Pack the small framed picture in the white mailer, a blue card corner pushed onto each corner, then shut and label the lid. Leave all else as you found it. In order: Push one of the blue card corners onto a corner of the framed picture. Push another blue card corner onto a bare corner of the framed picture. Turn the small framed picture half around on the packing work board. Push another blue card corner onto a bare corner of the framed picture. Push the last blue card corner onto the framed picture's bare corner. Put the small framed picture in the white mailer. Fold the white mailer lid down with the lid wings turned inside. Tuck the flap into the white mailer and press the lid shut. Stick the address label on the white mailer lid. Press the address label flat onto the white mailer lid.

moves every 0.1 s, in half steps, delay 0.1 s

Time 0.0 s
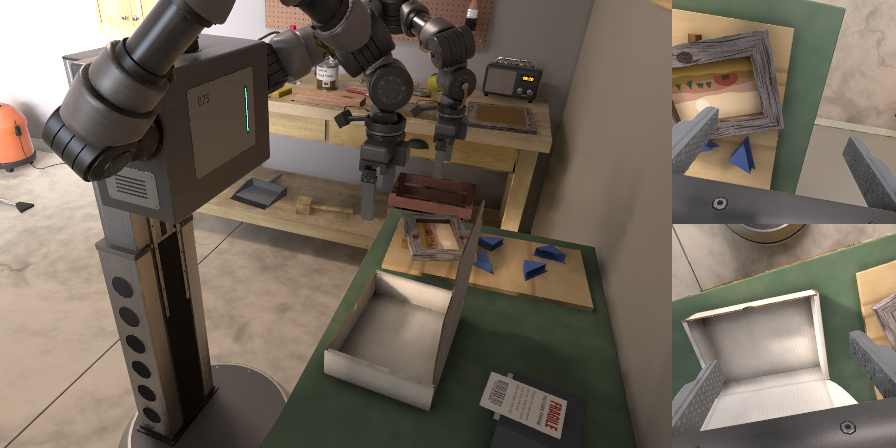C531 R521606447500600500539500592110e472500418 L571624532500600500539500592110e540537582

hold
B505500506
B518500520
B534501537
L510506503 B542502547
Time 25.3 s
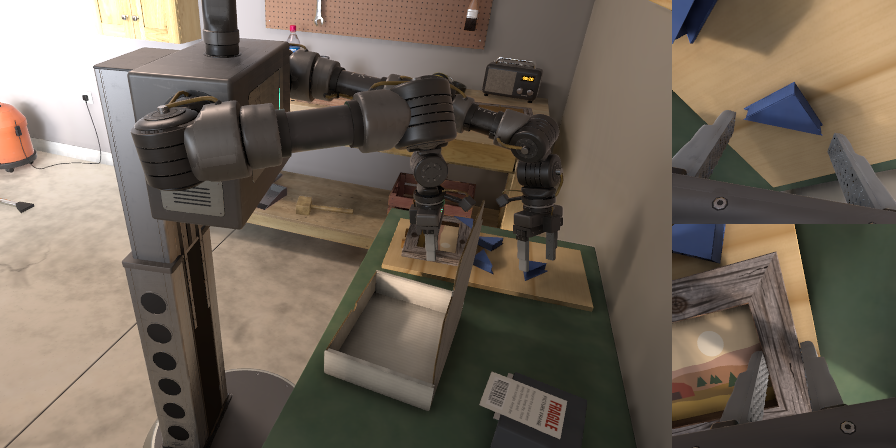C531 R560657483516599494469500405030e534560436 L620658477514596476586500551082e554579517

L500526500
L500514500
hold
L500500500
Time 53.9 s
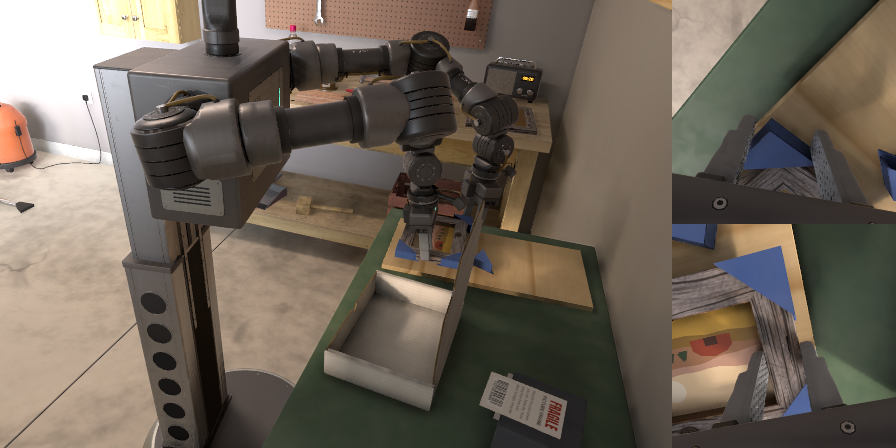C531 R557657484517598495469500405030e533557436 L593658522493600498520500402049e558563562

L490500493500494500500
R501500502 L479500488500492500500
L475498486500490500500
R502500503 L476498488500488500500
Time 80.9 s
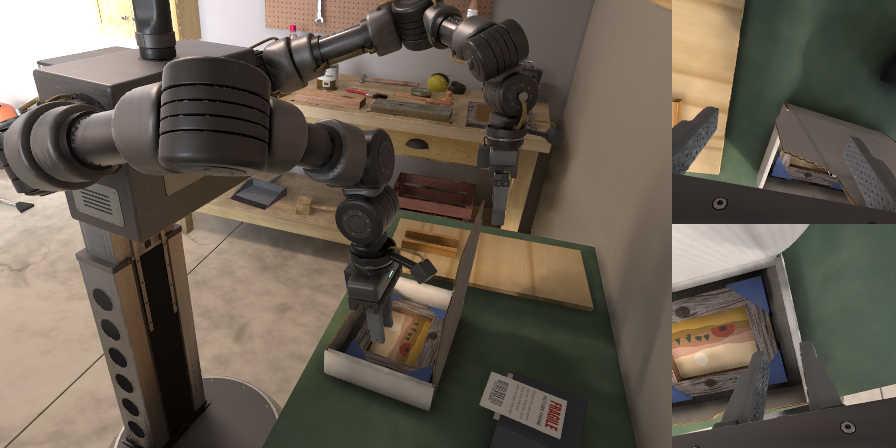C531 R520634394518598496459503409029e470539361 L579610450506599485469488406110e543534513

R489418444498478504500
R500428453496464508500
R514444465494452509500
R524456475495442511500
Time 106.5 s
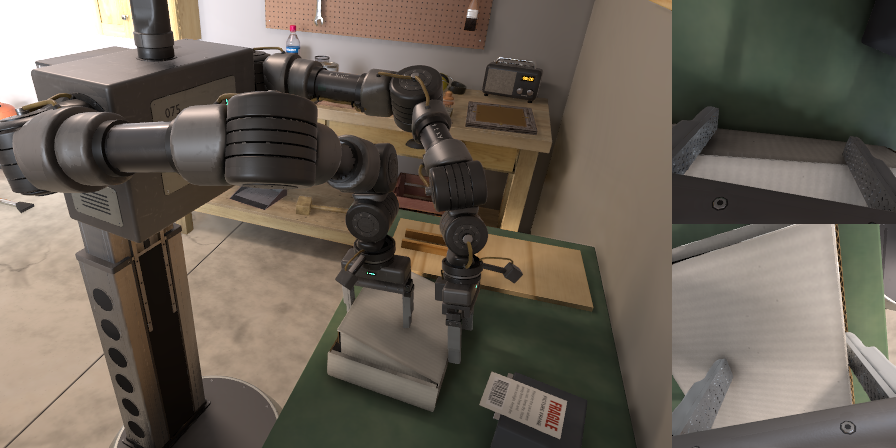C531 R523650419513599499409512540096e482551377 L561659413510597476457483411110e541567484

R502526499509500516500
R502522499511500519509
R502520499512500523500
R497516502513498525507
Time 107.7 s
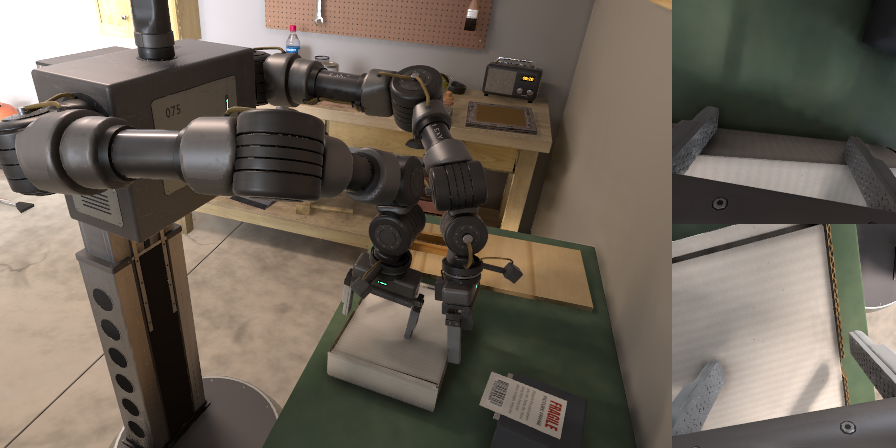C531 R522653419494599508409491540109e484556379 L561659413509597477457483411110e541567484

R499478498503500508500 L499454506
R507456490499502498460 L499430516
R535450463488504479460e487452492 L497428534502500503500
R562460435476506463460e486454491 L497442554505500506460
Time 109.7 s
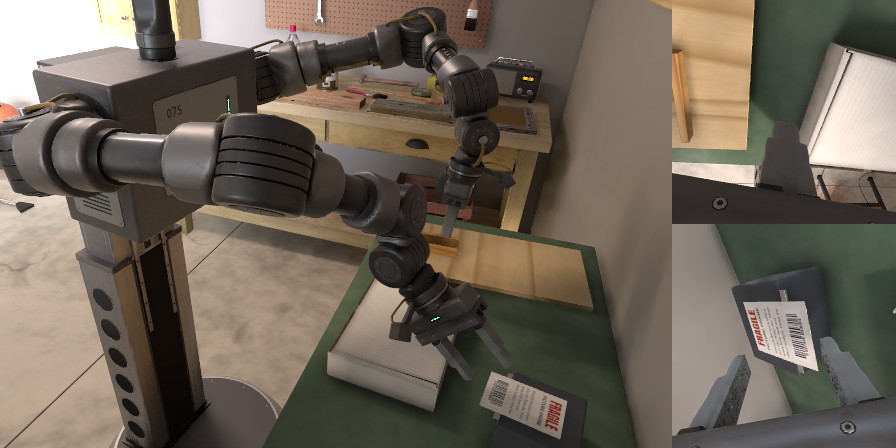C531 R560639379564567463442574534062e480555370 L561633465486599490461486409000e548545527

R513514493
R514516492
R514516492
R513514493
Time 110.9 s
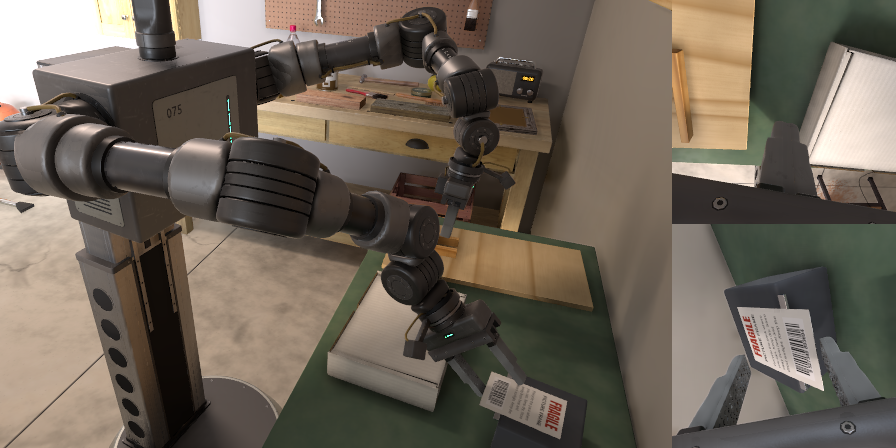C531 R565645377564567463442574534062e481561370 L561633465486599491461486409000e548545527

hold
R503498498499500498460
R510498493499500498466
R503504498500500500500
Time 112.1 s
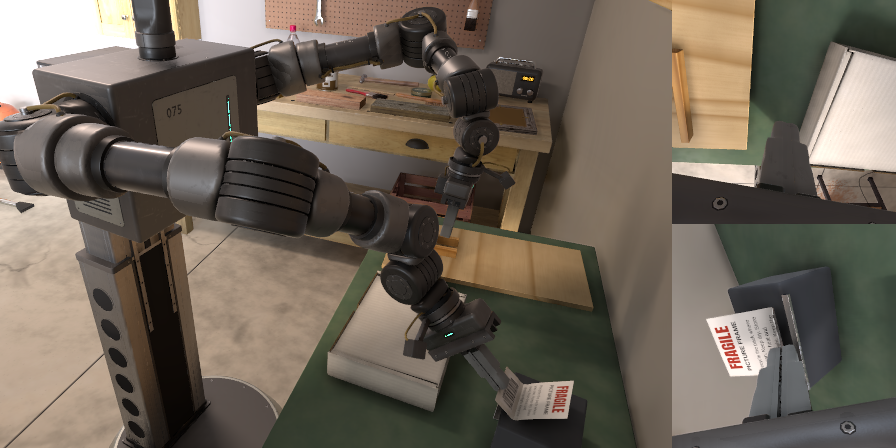C531 R565644376565566462443575533000e481561370 L561633465486599491461486409000e548545527

R498492501
R498486501
R500478500
R498464501
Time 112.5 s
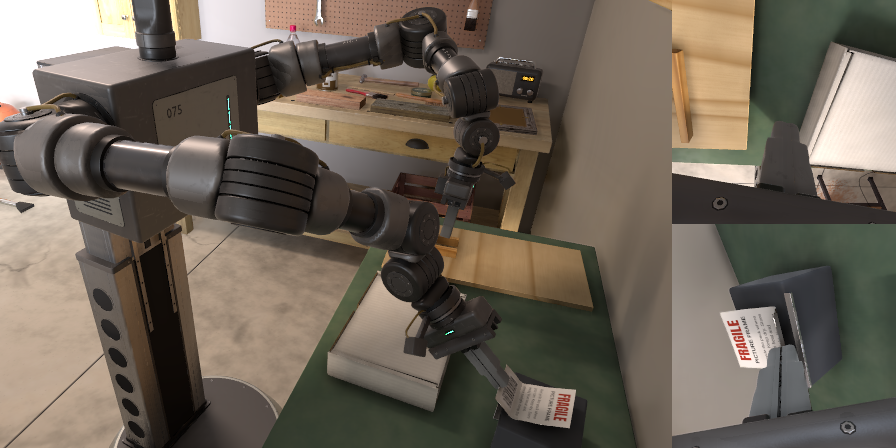C531 R565643376564567463442575533000e480560370 L561633465486599491461486409000e548545527

R498450501
R500444500
R500444500e492456503
R500444500
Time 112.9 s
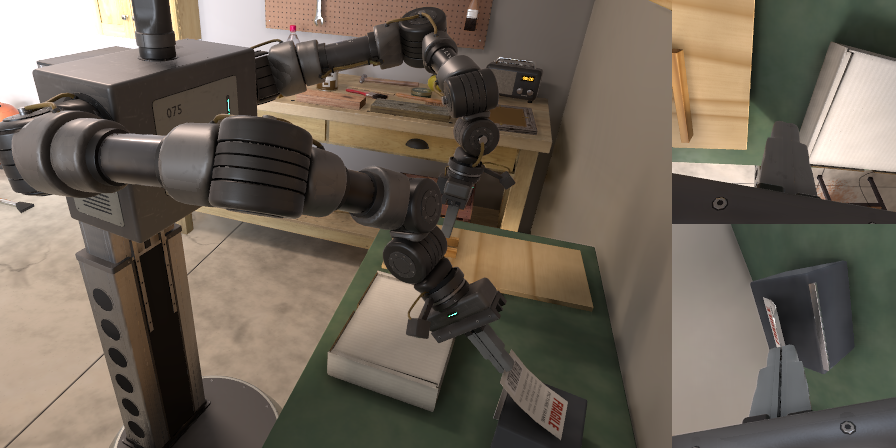C531 R565633377564567463442574534000e479554369 L561633465486599491461486409000e548545527

R500448500
R500462500
R498474501
R493488510501500502500
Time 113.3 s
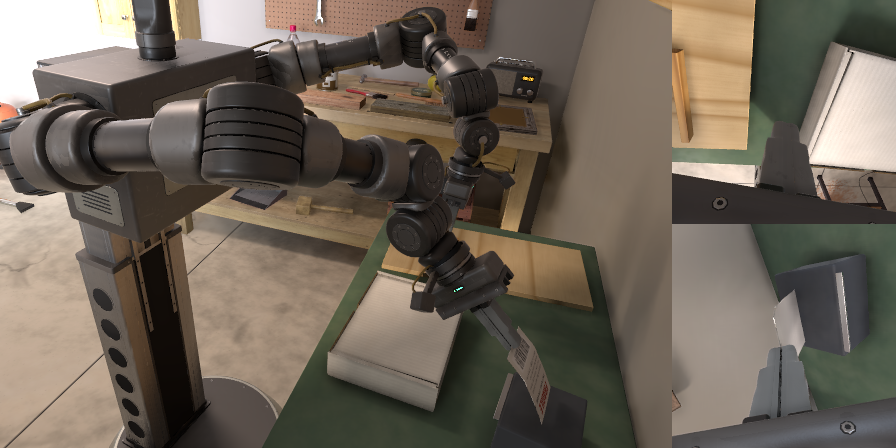C531 R565623377564567463442574534000e477547369 L561633465486599491461486409000e548545527

R485498521502498503500
R473504542502498506500
R462504560504496509500
R452504574505494511500e506480525
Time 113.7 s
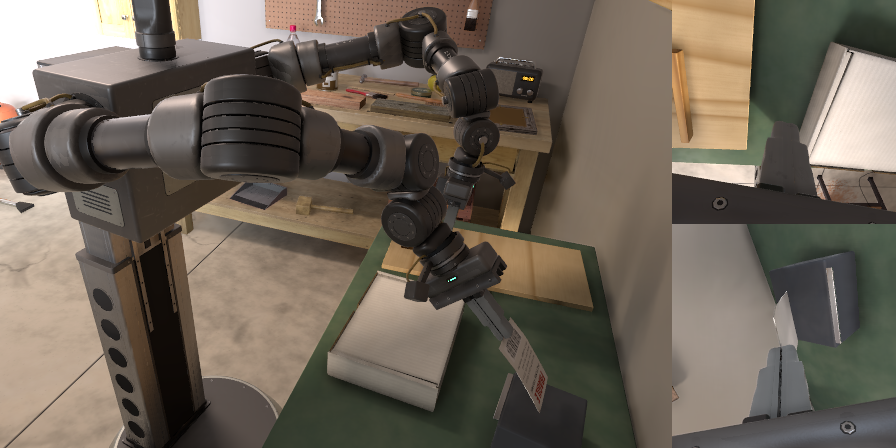C531 R562622381563569464440572534000e477545370 L561633465486599491461486409000e548545527

R448506578505494511500
R447506580507496513500
R447506580507496513500
R446508579505494514500
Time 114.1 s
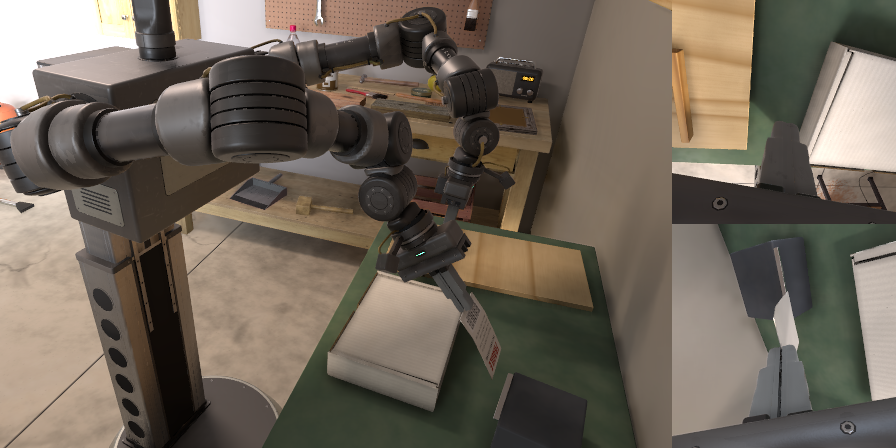C531 R552623398559575470433566534000e479541376 L561633465486599491461486409000e548545527

R448508578505494514500e509484540
R451506575505494511500e505468548
R453504568505496511500e504468549
R465504550504496509500e503482535
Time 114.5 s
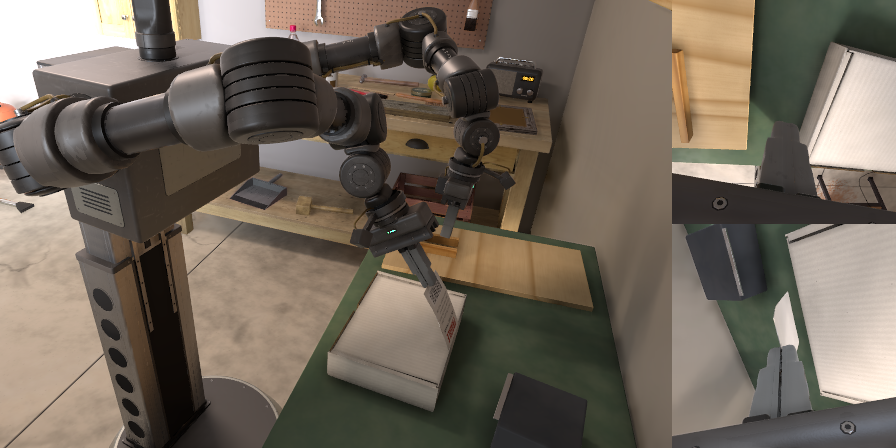C531 R541624414553581475426559534000e481537384 L561633465486599491461486409000e548545527

R478502531
R492502513
R498502504501500502500
R500500500
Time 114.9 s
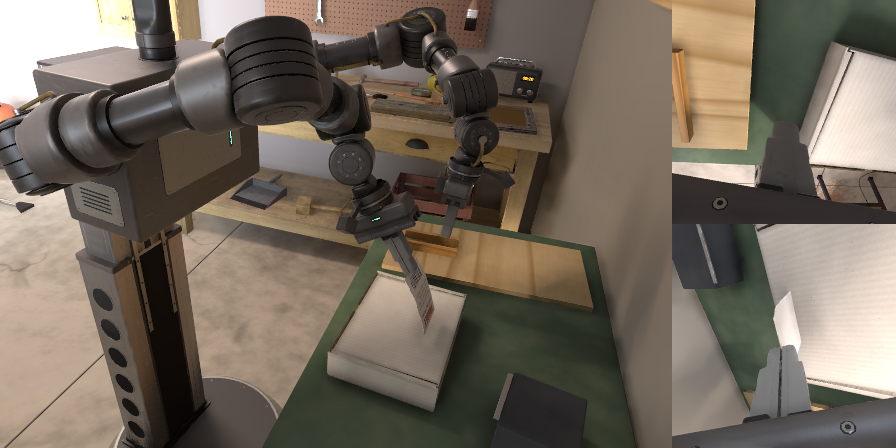C531 R535625422550583478424555533000e481535390 L561633465486599491461486409000e548545527

hold
hold
hold
R497510500 L496502488
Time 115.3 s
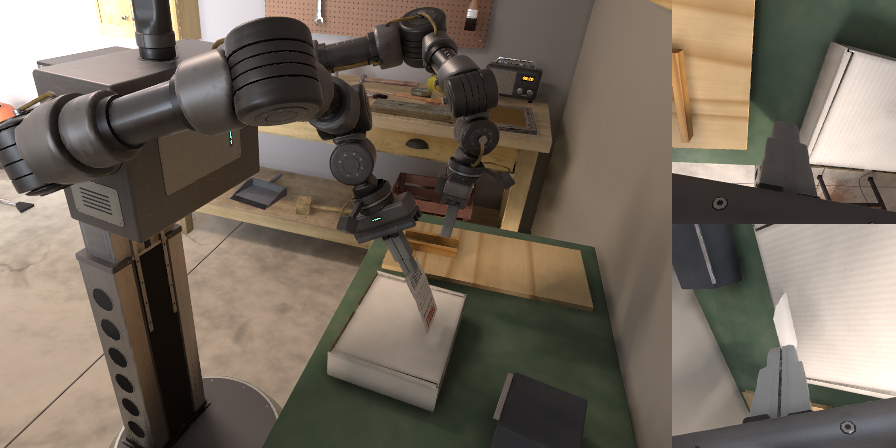C531 R535625422550584478423554534000e481535390 L561633465486599491461486409000e548545527

R496520501 L490504473
R496530501 L481508450
R494534502 L474512427
R491534504 L466516409
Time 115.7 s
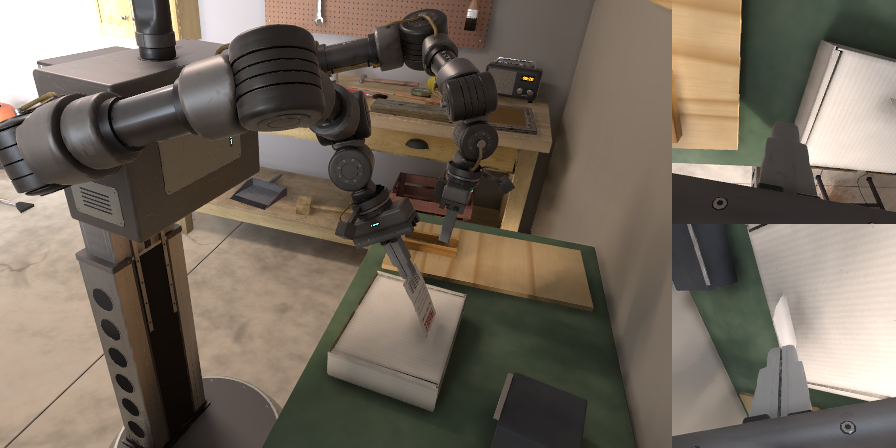C531 R535628422550584478423554534000e482538390 L559634460486599491461486409000e548546522

R486534505 L462516399
R482532506501500502500 L462516397
R479532508 L462518397
R481530509501500502500 L461522405
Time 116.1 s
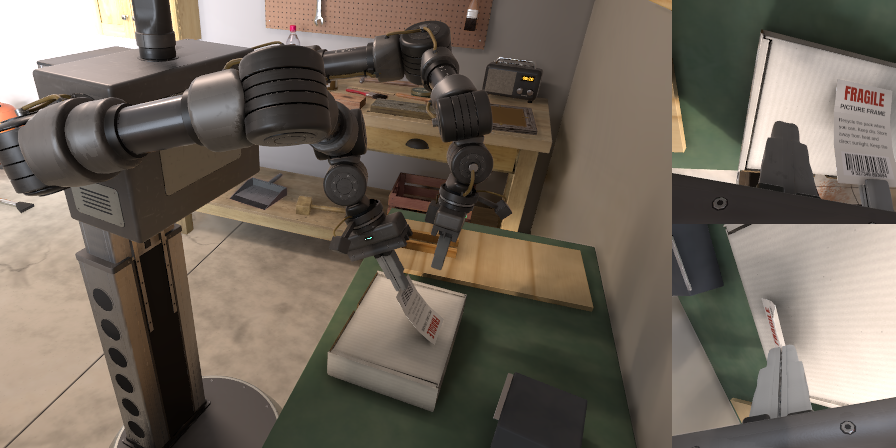C531 R532636423549584478423554534000e484543391 L551637439486599491461486409000e546550503

R484530509502500503500 L464526417
R486534508 L473532443
R489534505501500504500 L482538469
R494530502501500504500e505516504 L485544486e494524482
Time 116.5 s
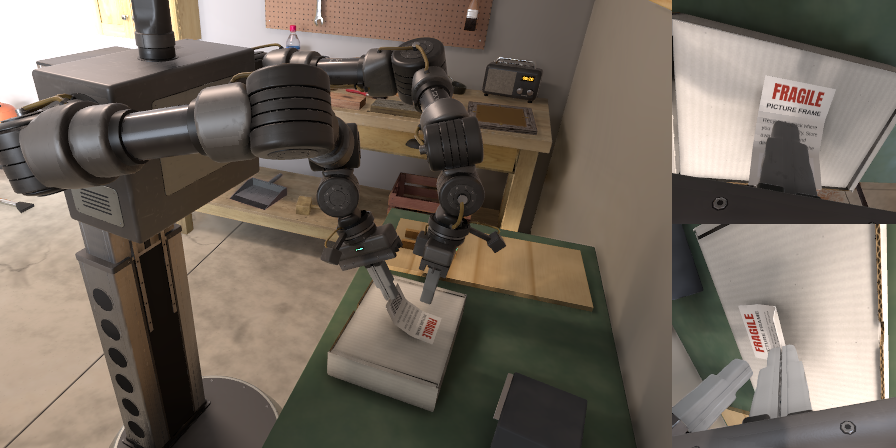C531 R529642425548585479422552535000e486548392 L544643422486599491461486409000e541555486

R497524502 L485546493
R498512501501500502500 L490536497
R498506501 L493526497
L499516498
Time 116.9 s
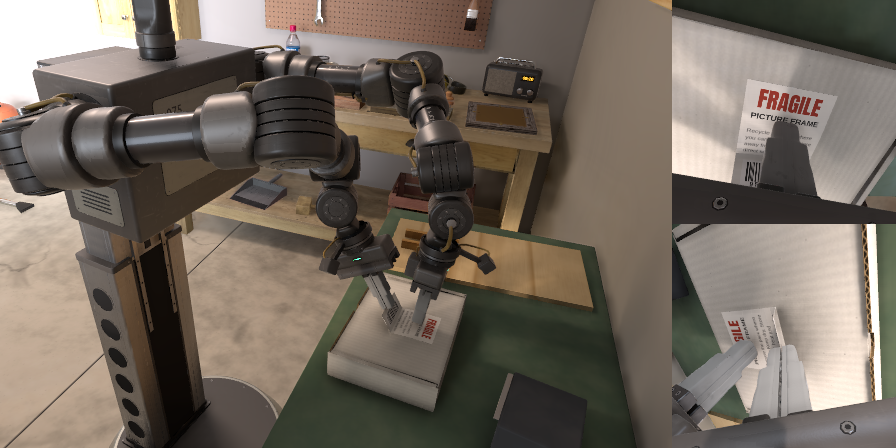C531 R528647425546586480421551535000e487550392 L541652420486599491461486409000e540561483

R500504500501500502534 L500514500
hold
hold
hold
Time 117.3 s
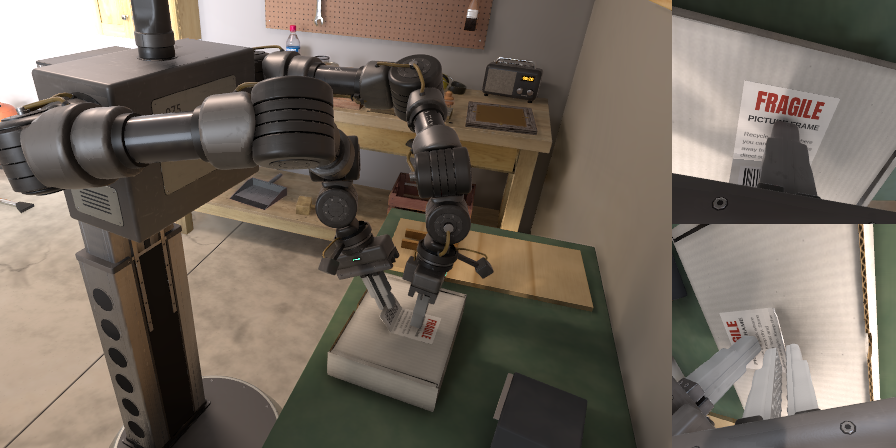C531 R528648425546586480421550535014e487551392 L541653420487599490461486409000e540562483

hold
hold
hold
hold
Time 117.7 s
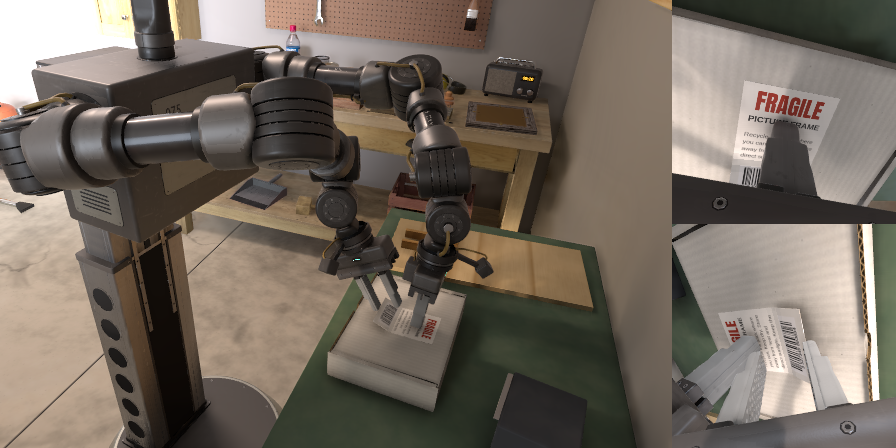C531 R527648425546587480421550535034e487551392 L541653420487599490461486409000e540562483

hold
hold
R503502498
hold
hold
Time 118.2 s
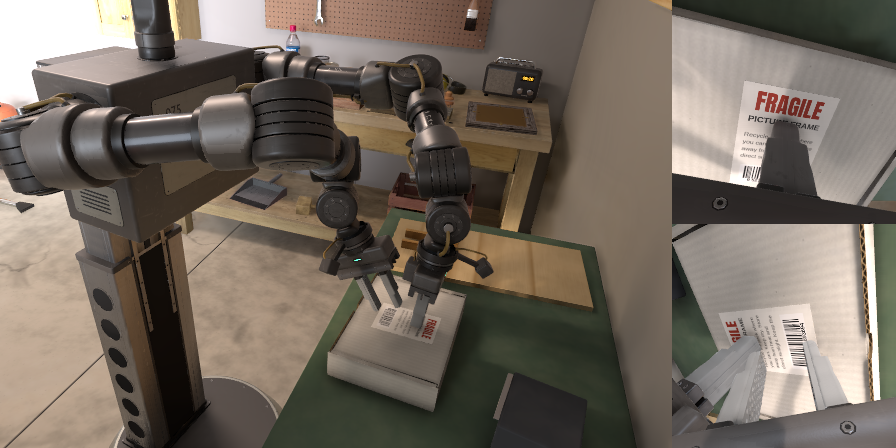C531 R528648425546587480421550535034e487551391 L541653420487599490461486409000e540562483

R500500497
hold
hold
R495494504
R485486503501500504500
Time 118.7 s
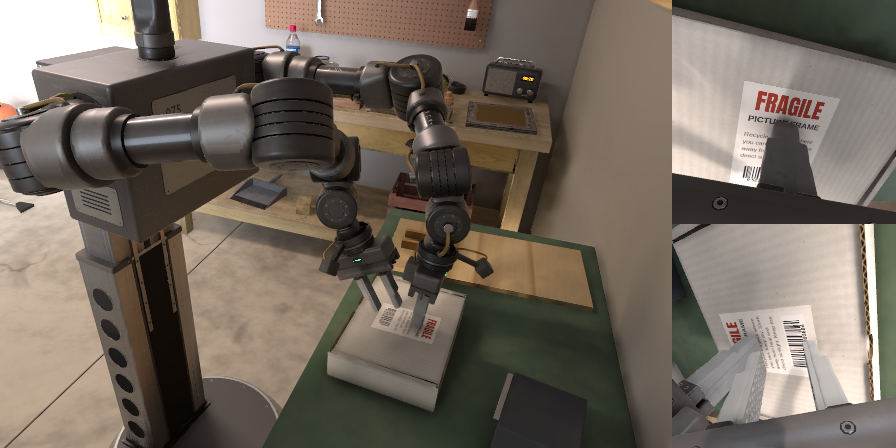C531 R528648425546587480421550535034e487551391 L541653420487599490461486409000e540562483

R473480490503500508500
R466476470504500509536
R461476439505500511500
R459476413505500514500 L500508500
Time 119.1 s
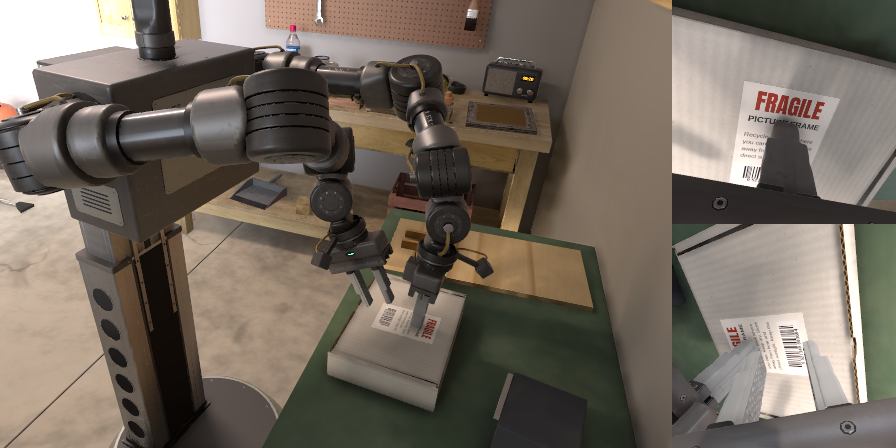C531 R522644423542589482419546536034e484547387 L541653420487599490461486409000e540562483

R458476402505500514500e445468397 L500500500
R459476403507500513500 L497492502
R458476405507500513500 L485486506
R456476406504500512500 L468484514
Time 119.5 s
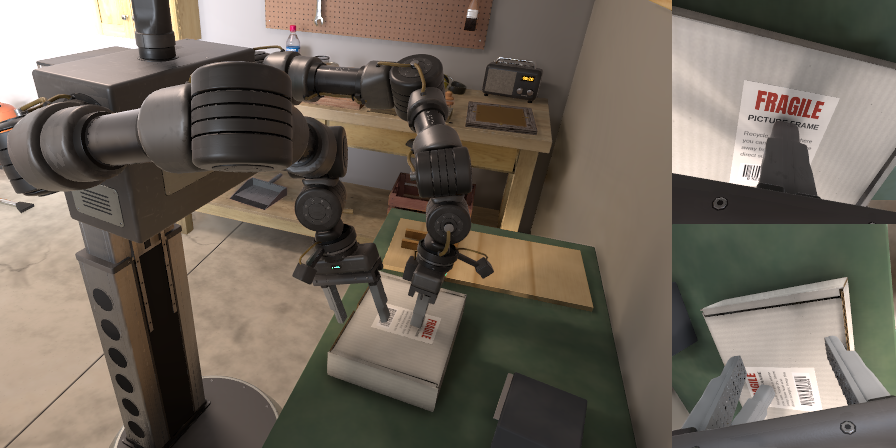C531 R513638403534593485415537538070e473541366 L540653420486599491461486409000e540561483

R460476411504500512500 L454488521
R465480421503500510500 L446494524
R473486443503500508500e449488458 L452500522
R484492465502500506500 L463506517
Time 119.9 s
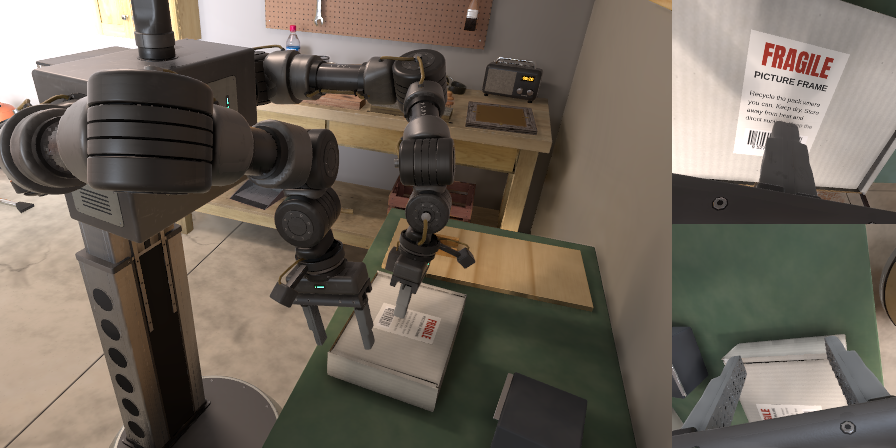C531 R505633385526596489412528538070e458539347 L531650423487599490461486409000e542560488

R494496485 L478512511
L490518507
L497518502
L500516500
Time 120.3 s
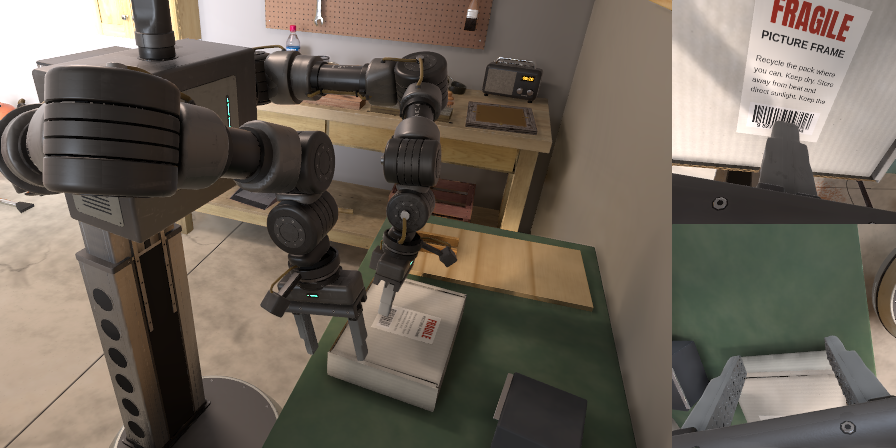C531 R503632380524597490411526539070e453537344 L526653426487599490461486409000e543561489

R500500500
hold
hold
hold
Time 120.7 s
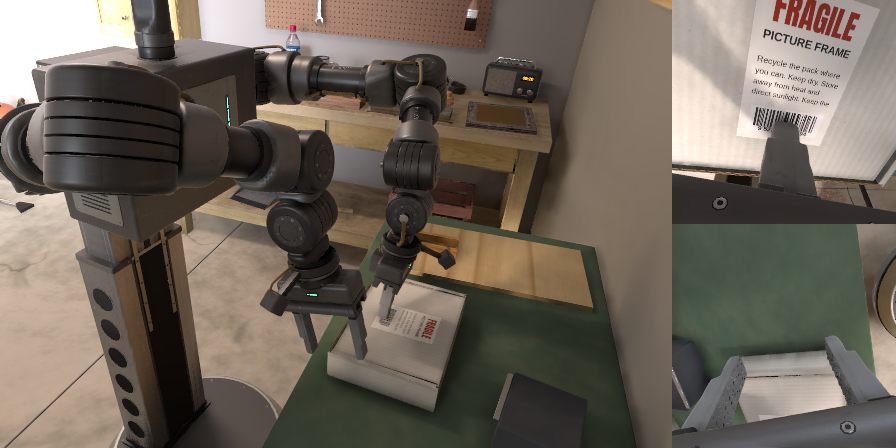C531 R503632380524597489411526539070e454537344 L526654426487599490461486409000e543562489

L500498500
L500486500500500500540
L504466505500500500540
L506448515500500500540
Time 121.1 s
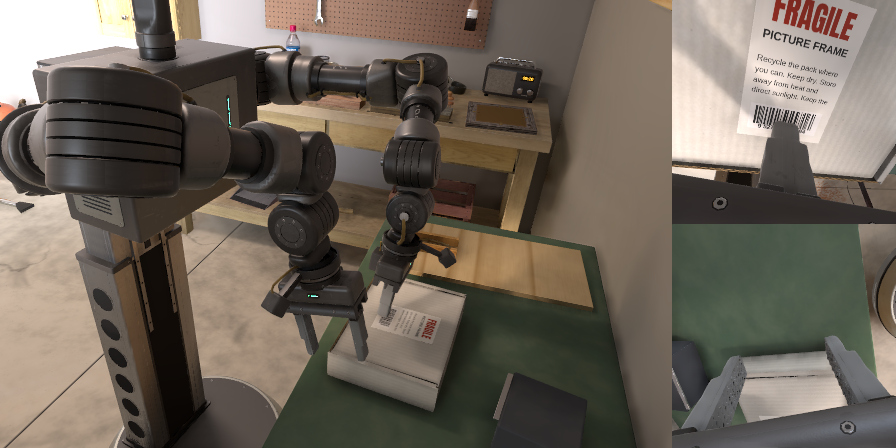C531 R503633380523597490411526539070e454538344 L526652426487599491461486409005e543562489

L519450546500500500540
L531458574500500500540e521462576
L540464589500500500530
L541466594
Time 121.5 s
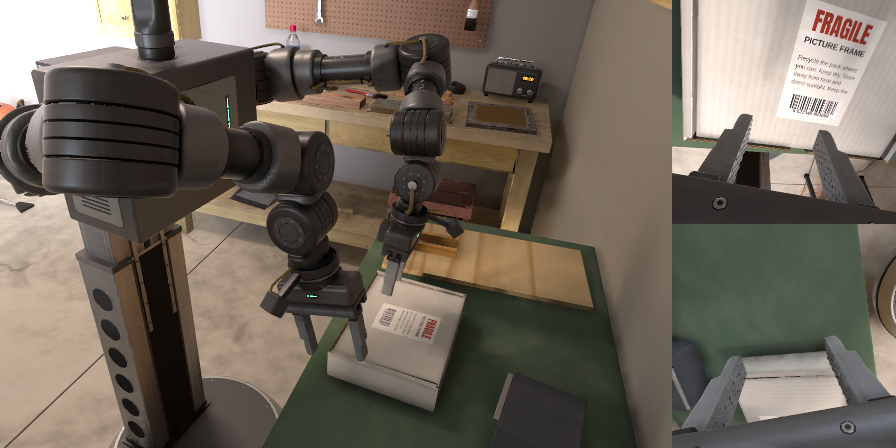C531 R503632380524597490411526539070e453538344 L531642437487599490461486409062e546554499

L540468592501500502500
L539468591
L536470583
L531474574
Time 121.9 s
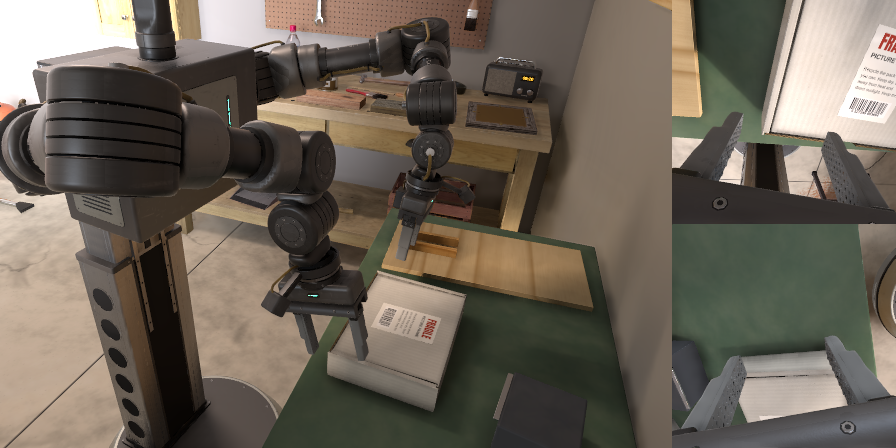C531 R503632380524597490411526539070e453538344 L540635457487599490461486409071e549549520

L523482555e496484552
L515490534e495486531
L506496515
hold
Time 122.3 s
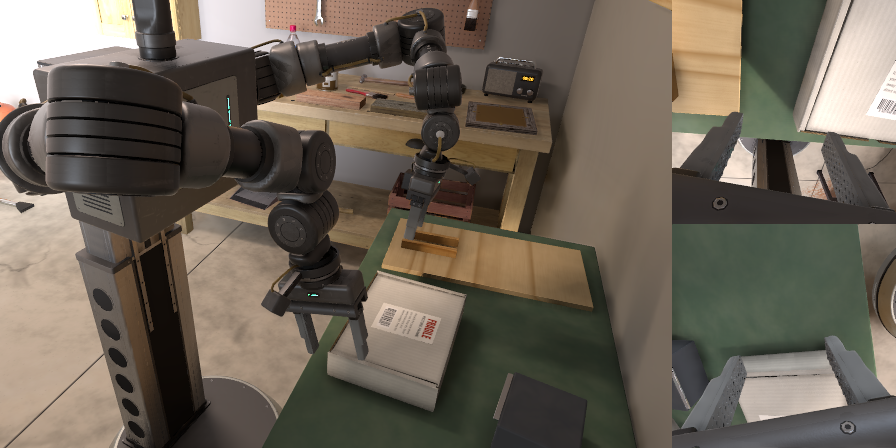C531 R503632380524597489411526539070e453538344 L544632467486599491462486409071e548546532

hold
hold
hold
hold
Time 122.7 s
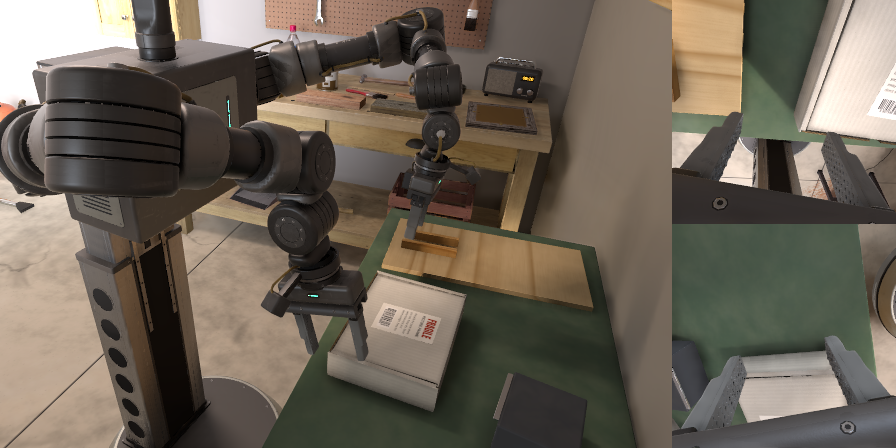C531 R503632380524597490411526539070e453538344 L544631467486599491461486409071e548546532

hold
hold
hold
hold
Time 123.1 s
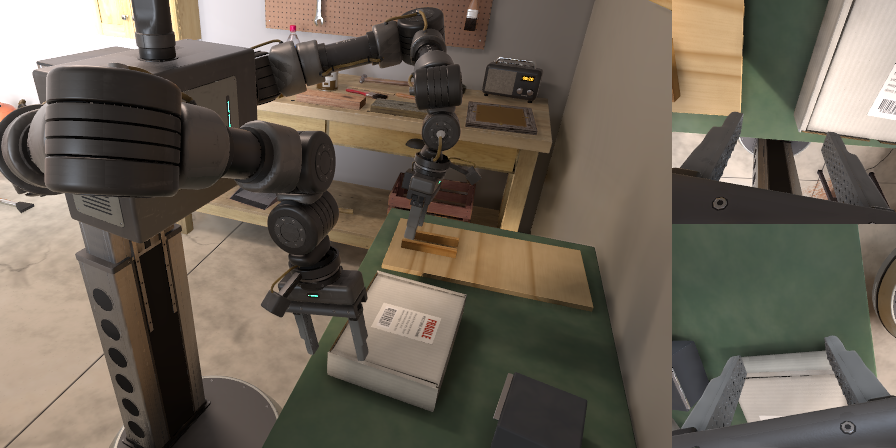C531 R503632380524597490411526539070e453538344 L544631467487599491461486409071e548546532

hold
hold
hold
hold
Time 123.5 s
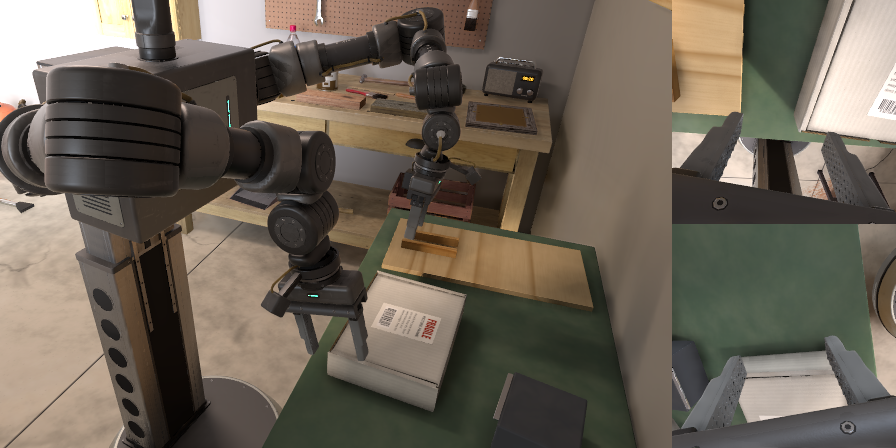C531 R503632380524597490411526539070e453538344 L544631467487599491461486409071e548546532

done
